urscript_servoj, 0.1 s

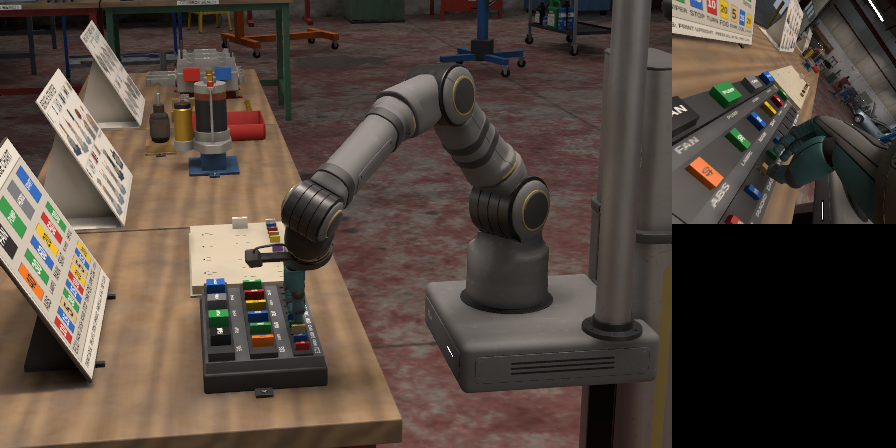R joints -35 34 10 82 -34 96 141, 418 197 59, 0 -7 -100, 0 -100 7, 14, tips 13 26 104, 20 53 105, 5 52 105. Torso joints 444. Base. Camera 534 1672 628, -11 -95 -29, -99 12 -1
servoj([-0.6074, 0.5939, 0.1826, 1.4339, -0.5862, 1.6752, 2.4616])
rq_move(212)
set_thumb([0.013, 0.026, 0.104])
set_index([0.020, 0.053, 0.105])
set_middle([0.005, 0.052, 0.105])
set_torso([0.444])
set_base([0.000, 0.000, 0.0000])

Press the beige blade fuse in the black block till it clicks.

servoj([-0.6189, 0.6212, 0.1843, 1.4295, -0.5912, 1.6540, 2.4734])
rq_move(211)
set_thumb([0.012, 0.026, 0.104])
set_index([0.019, 0.053, 0.105])
set_base([0.000, 0.000, -0.0005])
